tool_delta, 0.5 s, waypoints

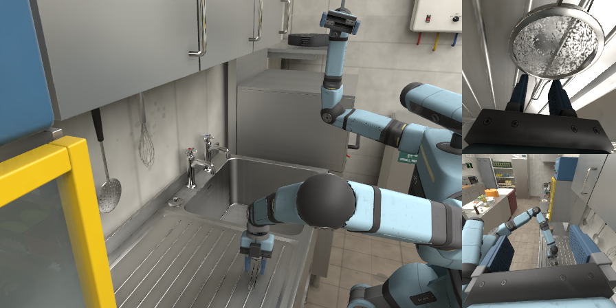R 347 41 1139, -30 7 -95, -93 -21 28, 94. L 78 720 793, -4 98 -18, 97 0 -23, 36. Camera 747, 0 40 92, 100 0 0

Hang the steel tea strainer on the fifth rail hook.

R500500499 L502500508
